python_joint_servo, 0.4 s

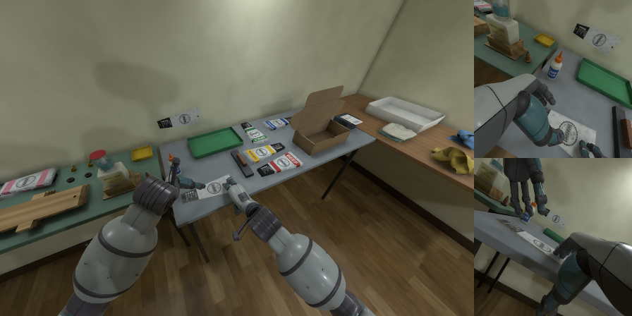R joints 26 25 -31 122 -6 -43 28, 623 -31 -17, 47 18 -86, 81 30 51, 119, tips 22 -12 152, 30 127 154, 6 130 155. L joints 38 28 -23 130 11 -90 111, 645 123 82, 39 -61 -69, -55 -76 35, 69, tips 21 -17 153, 30 -99 155, 2 -113 156. Torso joints 426. Camera 222 -9 623, 72 -8 -69, -11 -99 0
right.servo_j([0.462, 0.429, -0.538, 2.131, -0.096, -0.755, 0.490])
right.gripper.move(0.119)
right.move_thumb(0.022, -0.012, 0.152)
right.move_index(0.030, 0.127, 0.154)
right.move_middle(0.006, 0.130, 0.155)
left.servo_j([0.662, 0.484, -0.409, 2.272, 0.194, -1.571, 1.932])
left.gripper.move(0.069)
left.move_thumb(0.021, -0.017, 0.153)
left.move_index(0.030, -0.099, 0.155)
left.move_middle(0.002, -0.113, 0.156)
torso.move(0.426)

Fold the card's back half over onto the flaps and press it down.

right.servo_j([0.353, 0.429, -0.499, 2.153, -0.179, -0.633, 0.514])
right.gripper.move(0.110)
right.move_thumb(0.022, -0.003, 0.155)
right.move_index(0.030, 0.122, 0.155)
right.move_middle(0.006, 0.128, 0.155)
left.servo_j([0.601, 0.610, -0.283, 2.369, 0.323, -1.612, 1.892])
left.gripper.move(0.063)
left.move_middle(0.006, -0.100, 0.155)
torso.move(0.425)
